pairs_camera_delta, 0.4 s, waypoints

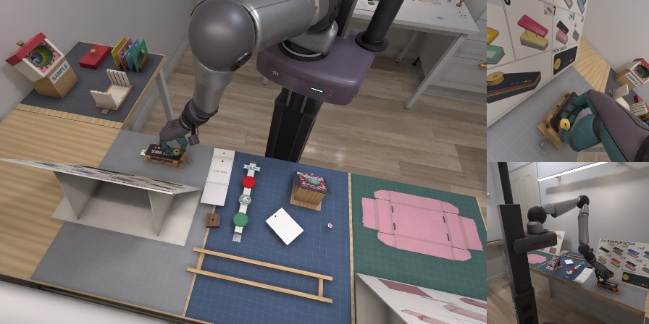R -228 -38 891, -4 55 83, -100 -1 -4, 16, tips 15 31 124, 24 62 125, 7 62 125, -10 42 56, -22 41 51. Base. Camera 1644, 4 -55 -83

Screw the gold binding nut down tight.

position x=+0 y=+0 z=-1 rotation rx=-1.5 ry=+22.5 rz=+34.7 grip=-15 thumb thumb_x=+1 thumb_y=+12 thumb_z=-3 index index_x=-1 index_y=-5 index_z=-2 middle middle_x=+0 middle_y=-3 middle_z=-2 ring ring_x=+0 ring_y=+2 ring_z=-1 little little_x=+0 little_y=+0 little_z=+0 | base forward=+0 left=+0 turn_left=+0.0
